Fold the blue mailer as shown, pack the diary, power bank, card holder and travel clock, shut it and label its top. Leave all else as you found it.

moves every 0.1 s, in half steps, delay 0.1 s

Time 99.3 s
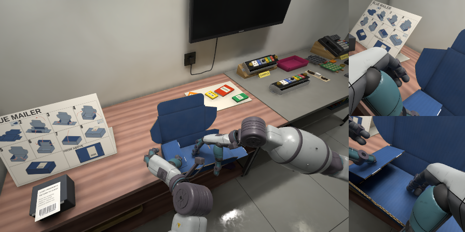C544 R527664350473591469440509579111t525491653i530624655m507621653e665643315 L484647347507562578597514480068t522488653i530400655m506400654e487659194

L497518503494492466500e510506515
R499532496 L498522505492490456500t497502500e521510522
L498524505491488454500t497501500e524512525
L495524504490488452500t498500501
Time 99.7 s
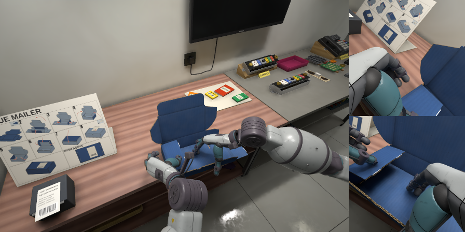C544 R527664350473591469440509579112t525491653i530624655m507622653e666643315 L484651347520562576598484487069t520489653i530400655m506400654e491661198

L495524504491488454500t499501500i500501500m500501500
L501522508495488474500t501495500i500503500m500502500
L509522514496488501500m500503500
L512520515496482517500t501494500i500504500m500504500
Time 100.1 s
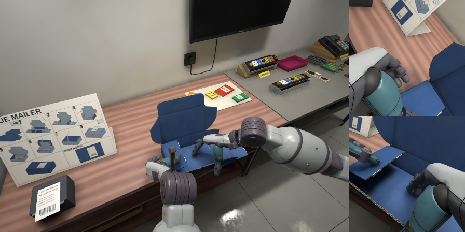C544 R527664350473591469440509580112t525491653i530624655m507622653e666643315 L485654347527559576593463495067t521489653i530401655m506401654e496663201

L510518515496474523500t500494500i500504500m500504500e548514531
L508518516495468526500t500494500i500504500m500504500e546512536
L506520517495468526500t500494500i500503500e515504539
L502520516494472528500i500503500m500503500e498500539
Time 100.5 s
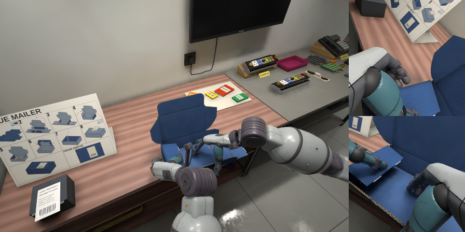C544 R528664350473591469440509579112t525491653i530624655m507622653e665643315 L487658349501564577597480516057t522484653i530406655m506406654e505665209

L499522513493476533500t500496500m500501500e506500538
L499522513490480536500t501495500i500503500m500501500e511500534
L499520515488486537500e503498531
L495518515489492528500
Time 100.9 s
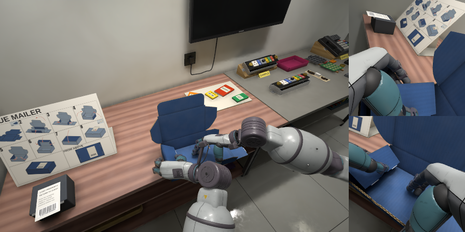C544 R528664350473591469440509579111t524491653i530624655m507623653e666643315 L486660350475566571595504530051t523480653i530409655m506407654e505665215

R497534497
L491514510
hold
R497534499
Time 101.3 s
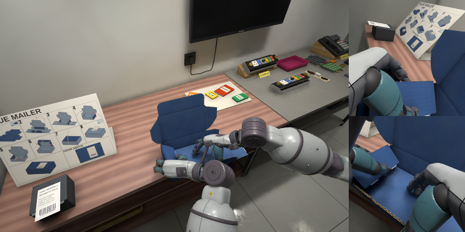C544 R528665350472591469440509579111t524491653i530624655m508622653e666643315 L486661350472566569595508530051t524480653i530410655m506408654e505665216

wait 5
L495510508
L498508507
L502506506
L503504503
hold
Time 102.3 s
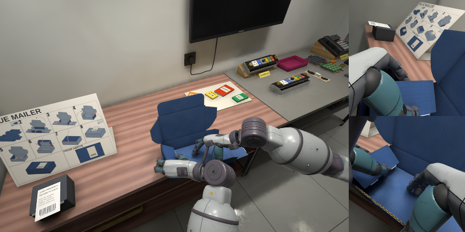C544 R528665350472591469440509580112t524491653i530624655m508622653e666643315 L487661350472566569595509531049t524478653i530410655m506408654e506665216

hold
hold
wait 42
L500506504
hold
